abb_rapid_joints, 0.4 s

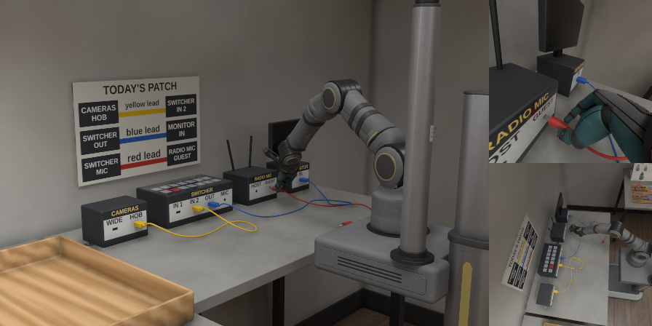R joints 14 49 -4 84 101 -23 -27, 629 -234 51, 56 4 -83, 5 -100 -1, 5, tips 12 26 104, 13 51 105, 5 38 52. Torso joints 524. Base. Camera -601 1242 522, 67 -71 -20, -73 -69 0
MoveAbsJ [14.2,49.2,-3.6,84.3,100.7,-22.7,-26.7], vmax, fine, tool0;
g_MoveTo 5.4;
Set_thumb [12.5,26.2,103.6];
Set_index [13.4,50.8,104.8];
Set_middle [5.4,37.6,52.4];
Set_torso [523.8];
Set_base [0.0,0.0,0.0];

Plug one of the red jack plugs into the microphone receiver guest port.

MoveAbsJ [13.1,48.0,-5.7,87.7,97.1,-21.2,-22.0], vmax, fine, tool0;
g_MoveTo 5.5;
Set_thumb [12.5,23.9,104.5];
Set_index [13.4,46.0,105.5];
Set_middle [5.4,36.6,62.4];
Set_base [-0.1,0.0,0.0];
